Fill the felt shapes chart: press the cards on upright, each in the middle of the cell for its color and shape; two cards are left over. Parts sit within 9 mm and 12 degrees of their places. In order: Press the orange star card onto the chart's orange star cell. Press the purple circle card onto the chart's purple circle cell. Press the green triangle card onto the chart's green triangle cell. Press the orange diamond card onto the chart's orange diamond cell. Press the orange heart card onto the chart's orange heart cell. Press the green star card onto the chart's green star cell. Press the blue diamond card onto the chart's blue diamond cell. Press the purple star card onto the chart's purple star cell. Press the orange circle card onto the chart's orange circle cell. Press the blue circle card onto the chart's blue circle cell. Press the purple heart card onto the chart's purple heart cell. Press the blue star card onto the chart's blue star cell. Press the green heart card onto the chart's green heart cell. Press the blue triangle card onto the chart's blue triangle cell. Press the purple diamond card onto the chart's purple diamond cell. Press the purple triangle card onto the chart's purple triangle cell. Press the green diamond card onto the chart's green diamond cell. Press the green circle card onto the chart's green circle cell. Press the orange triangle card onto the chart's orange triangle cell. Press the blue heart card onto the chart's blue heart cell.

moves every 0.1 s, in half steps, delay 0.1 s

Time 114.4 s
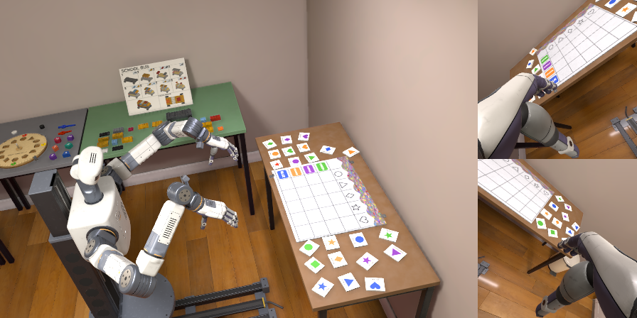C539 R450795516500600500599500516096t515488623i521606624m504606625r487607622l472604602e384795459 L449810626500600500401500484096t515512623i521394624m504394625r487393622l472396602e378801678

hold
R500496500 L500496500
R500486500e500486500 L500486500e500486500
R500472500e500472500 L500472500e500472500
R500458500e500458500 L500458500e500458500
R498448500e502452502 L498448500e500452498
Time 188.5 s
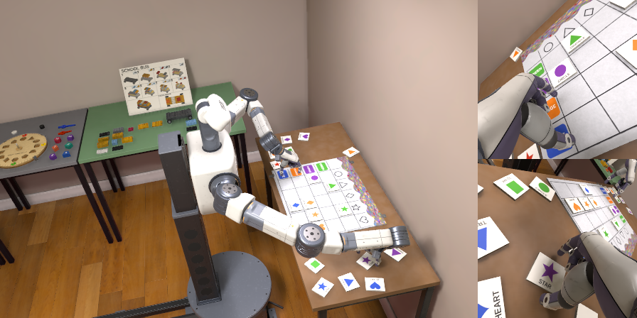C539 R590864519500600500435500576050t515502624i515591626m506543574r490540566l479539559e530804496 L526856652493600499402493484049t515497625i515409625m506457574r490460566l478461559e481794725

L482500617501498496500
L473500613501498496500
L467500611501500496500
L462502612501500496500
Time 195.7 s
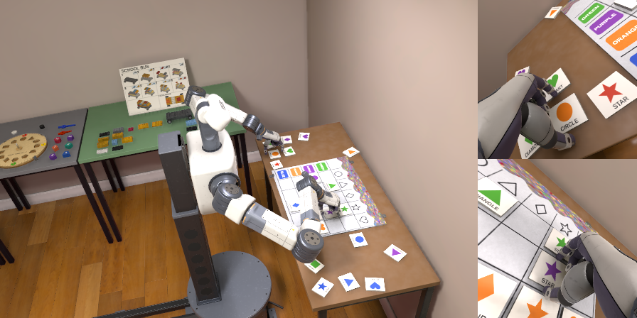C539 R564865587500600500599499516033t515514624i515580626m506543571r490540563l479540557e528816500 L509864704500600500401500483049t515497625i515409625m506457574r490460566l478461559e414785730

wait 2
Rt500501500i500499500 L502516500t500489500i500511500
Rt500499500i501500500 L504528501
Rt500498500i500502500 L504526501i500506500
R500498500t500496500i500504500 Lt500498500i500503500
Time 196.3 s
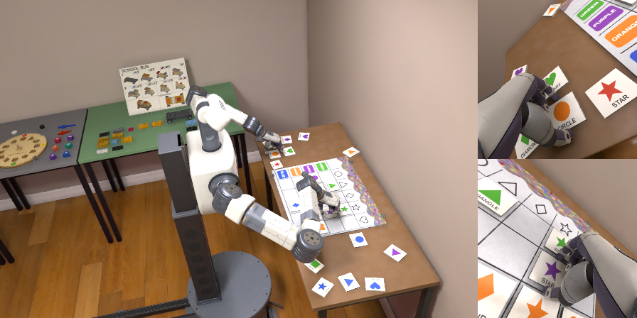C539 R564865587500600500599500516033t515514625i515580626m506543571r490540563l479540557e528816499 L509867704500600500401500483036t515489625i515419625m506457574r490460566l478461559e415785731

R496490499500500502500 Lt500499500i500502500m500500499r500500499
R490482500499500506500 L500506502m500500498r500499498l500500499
R472484498497500512500t500496500 Lt500498500i500503500l501499498
R456490496496500518500t500498500m500500501r500500501l500500501 L498504502m500500498r500500498
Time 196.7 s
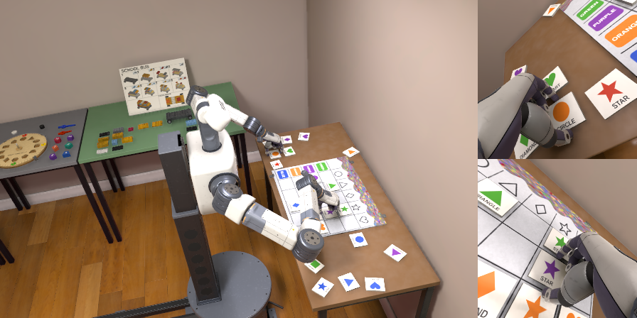C539 R562862587498600500599502516038t515511625i515584626m506543571r490540563l479540557e529815499 L510867704500600500401500483036t515490625i515420625m506456573r490460565l478461559e416785731

R456498496496500518500m500500502r500500502 L498502502
R471506500499500514500m500500503l500500502
R487524501r500500502e498504500 L500498502m500500499
R496534501l500499501 L500492502i500503500r499499499
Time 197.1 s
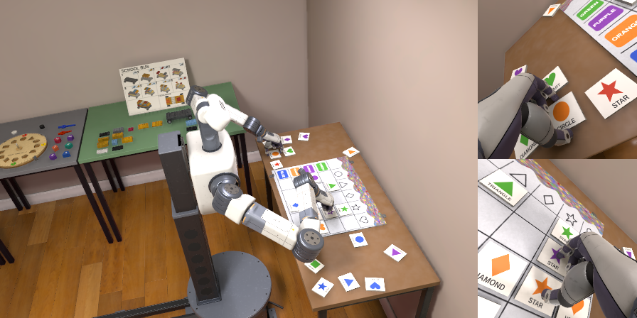C539 R555862586488599498598512516039t515509625i515584626m506543573r490540565l479540558e529815499 L510867704500600500401500483036t515489625i515420625m506456571r491460564l479460557e416785731

R496514499l500499501 L500482502
R497492497 L502476500t500497500e484504496
R498488498 L504482499t500497500
Lt500498500i500498500m500500504r500501503l500500502
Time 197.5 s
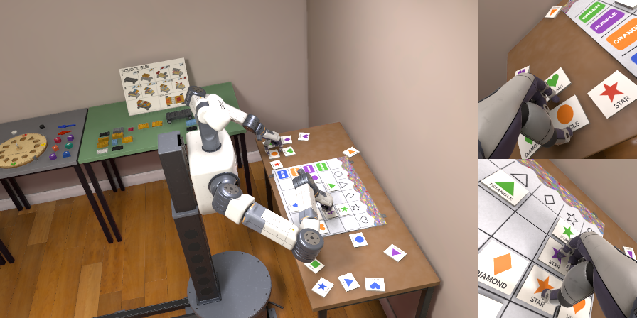C539 R554862586488599499598512516040t515509625i515584625m506543574r491540566l479539559e529815499 L509864704500600500401500483032t515487625i515423625m506456571r490459563l479460557e414785730

hold
Lr500500502
Lr500500501l500501501
hold
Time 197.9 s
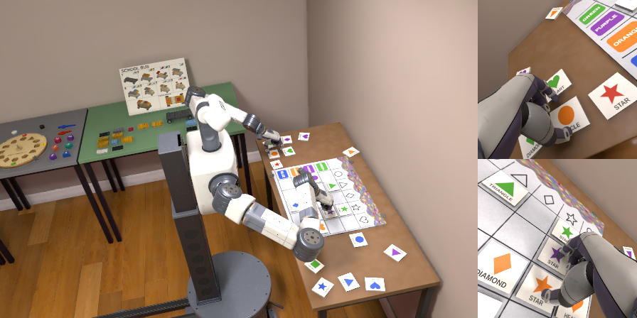C539 R554861586488599498598513516039t515509625i515584626m506543574r491540566l479539559e529814499 L509863704500600500401500483032t515486625i515421625m506456574r490460566l479460559e413786730

Rt500496500i500504500 L500500500t500503500i500496500
R506490491500500498500t500492500i500508500 L498500500t500513500i500487500
R517480481 L498502500
R531476462501500496500 L496504501
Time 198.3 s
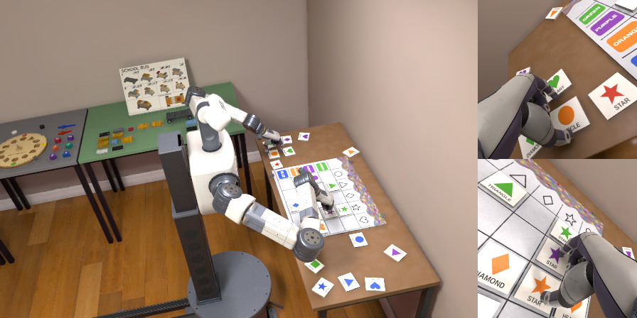C539 R555860585488599498598512516048t515504625i515590626m506543574r491540566l479539559e529814499 L509863704500600500401499483044t515493625i515412625m506456574r490460566l478461560e413786730

R543478444499502494500 L494504501
R553486430499502494500 L494504501
R560492423501500494500
R565498420501500494500 L498502502
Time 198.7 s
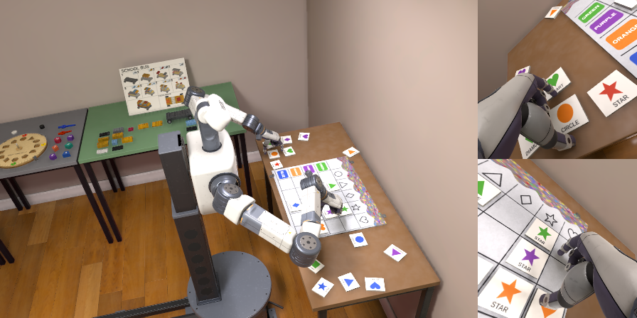C539 R564856574492600499599508515051t515501625i515592626m506543574r491540566l479539559e525810491 L508864704500600500401500483051t515499625i515408625m506456574r490460566l478461560e413786730

R568502417501500494500e462478448
R566504418501502494500e465480455
R566506418501502494500e466484460
R557510427501502494500e472490469
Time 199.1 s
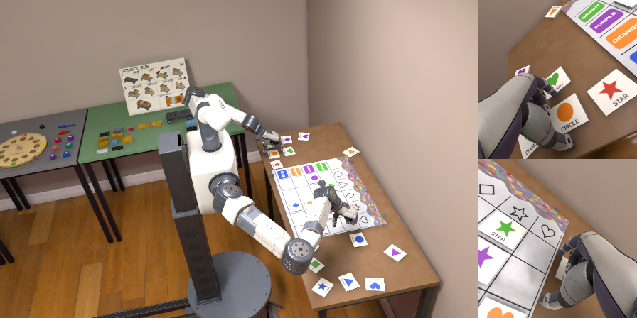C539 R577857558495600500599505515051t515501625i515592626m506543574r491540566l479539559e518806481 L508864704500600500401500483052t515499625i515408625m506456574r490460566l478461560e412785730

R549516435499500494500
R537528453499500494500
R525538469
R512532484501500496500
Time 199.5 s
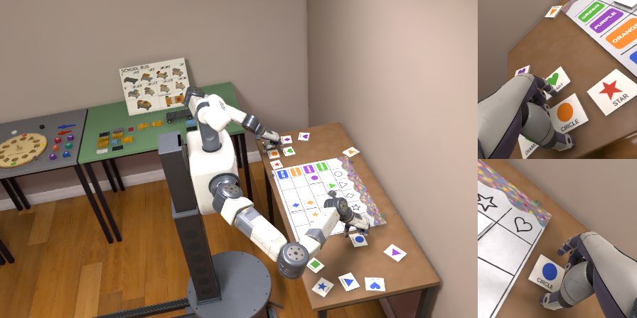C539 R586861547499600500599501514051t515501625i515592626m506543574r491540566l479539559e513805476 L508864704500600500401500483052t515499625i515408625m506456574r490460566l478461560e412786730

R506516493 L500500500
hold
hold
hold
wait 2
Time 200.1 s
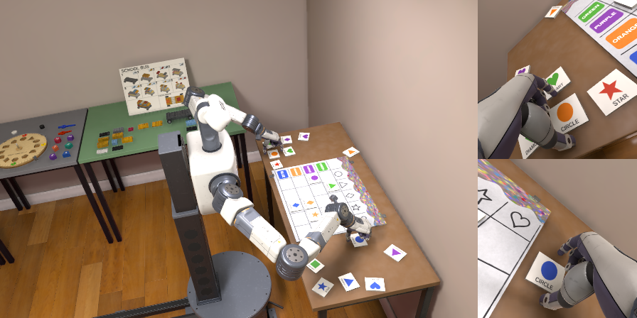C539 R587864545500600500599500514051t515501625i515592626m506543574r491540566l479539559e512806475 L508864704500600500401500483052t515499625i515408625m506456574r490460566l478461560e412786730

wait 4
L500514498t500492500i500510500
L500526498t500489500i500511500
L500526500t500490500i500505500
L500512500t500497500i500503500
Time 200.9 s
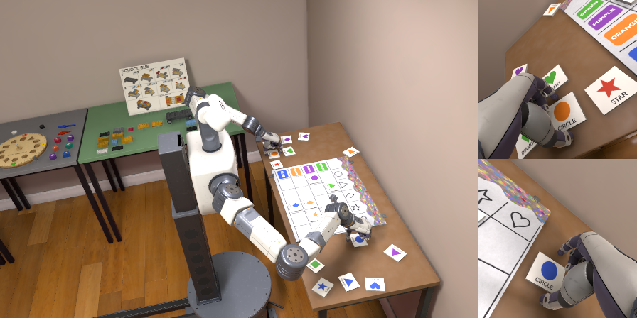C539 R587864545500600500599500514051t515501625i515592626m506543574r491540566l479539559e512806475 L508867704500600500401500483039t515491625i515418625m506456574r490460566l478461560e413786730

L498508500500500500500t500497500
hold
Lt500501500
Lt501498500i501503500m500500499r500500499l501500499
Lm500500498r500499498l501500498
L498506502m500500497
L498502500r500499498
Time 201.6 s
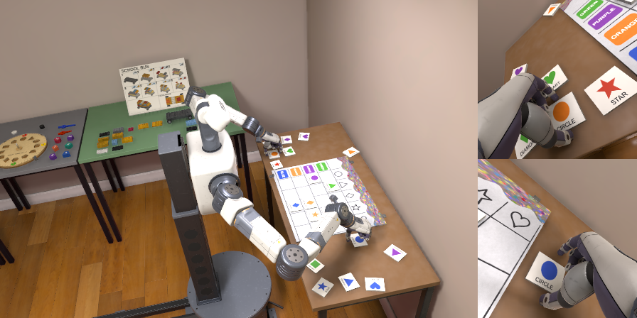C539 R587864545500600500599500514051t515501625i515592626m506543574r491540566l479539559e512806475 L508867704500600500401500483038t515490625i515419625m506456572r490459565l479461558e414786730

L498498500
L498492500t500498500i500503500m500500499l500499499
L504480493t500498500i500503500r500500499
L511464480
L523458460t500497500
